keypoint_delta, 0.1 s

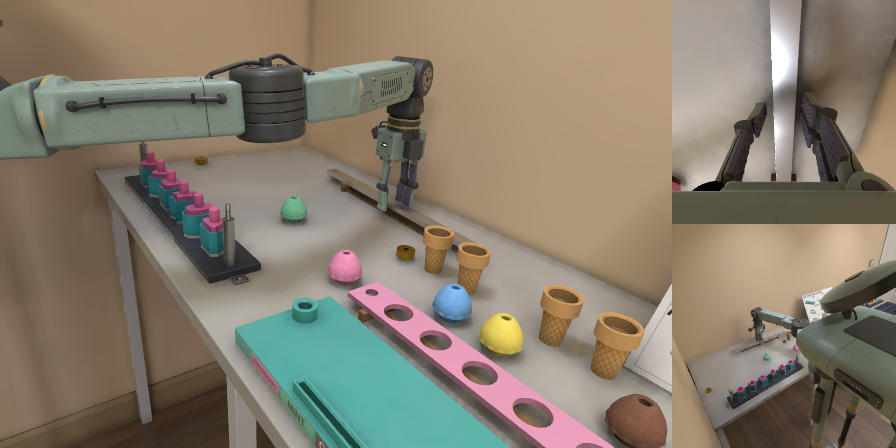R 140 339 901, -1 100 0, 84 1 54, 44. Base. Camera 370, 2 41 91, 100 -6 0

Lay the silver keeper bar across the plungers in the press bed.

R500500500534501521466500478 B500500500
